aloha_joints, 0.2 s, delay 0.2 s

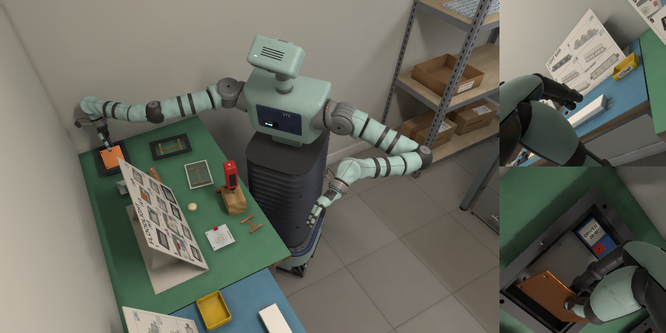R joints 82 59 111 41 -28 -132 97, 412 -676 84, 45 64 -62, -47 -42 -78, 0, tips 13 33 104, 18 42 105, 3 44 105. L joints 7 78 4 143 51 -59 68, 463 266 135, 44 -12 -89, -86 23 -46, 81, tips 13 10 103, 18 -89 104, 3 -89 105. Torso joints 171. Base. Camera 1226 412 1165, -63 -32 -71, -41 91 -4
[0.129, 1.356, 0.063, 2.496, 0.882, -1.034, 1.195, 1.00, 0.013, 0.010, 0.103, 0.018, -0.089, 0.104, 0.003, -0.089, 0.105, 1.433, 1.037, 1.944, 0.712, -0.496, -2.311, 1.701, 0.00, 0.013, 0.033, 0.104, 0.018, 0.042, 0.105, 0.003, 0.044, 0.105, 0.171, 0.000, 0.000, 0.000]

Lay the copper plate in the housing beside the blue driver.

[0.129, 1.355, 0.063, 2.496, 0.881, -1.034, 1.195, 1.00, 0.013, 0.010, 0.103, 0.018, -0.089, 0.104, 0.003, -0.089, 0.105, 1.407, 1.031, 1.960, 0.717, -0.481, -2.294, 1.679, 0.00, 0.016, 0.046, 0.099, 0.017, 0.033, 0.101, 0.003, 0.041, 0.103, 0.171, 0.000, 0.000, 0.000]
